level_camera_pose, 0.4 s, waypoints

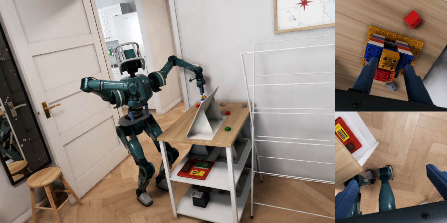R -273 533 1521, 0 100 0, -74 0 -67, 110. L 214 622 2157, 6 100 1, 33 -3 94, 44. Base. Camera 1531, -6 33 94, 99 17 0
R432633630500600500426500433110 L554656789506600501533497594044 B500500500

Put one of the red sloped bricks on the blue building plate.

L542657798524596516490487599052
